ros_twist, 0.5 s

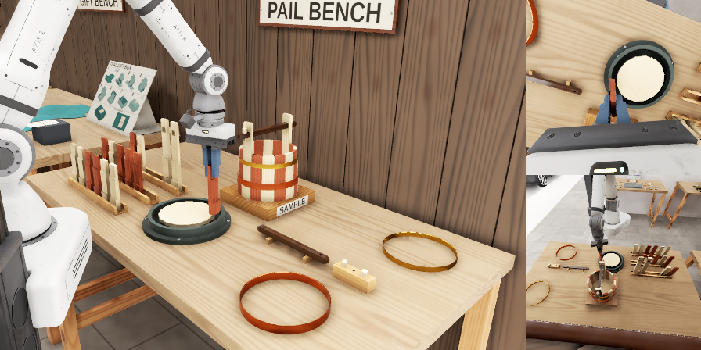R 280 -392 161, 0 -1 -100, 54 84 -1, 9. Base. Camera -790 -354 547, 93 -14 -35, -15 -99 1

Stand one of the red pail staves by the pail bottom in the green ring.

twist: {linear: {x: 0.010, y: 0.007, z: -0.064}, angular: {x: 0.01, y: -0.01, z: -0.02}}
gripper: {position: 0.000}
cmd_vel: {linear: {x: 0.000, y: 0.000}, angular: {z: 0.000}}
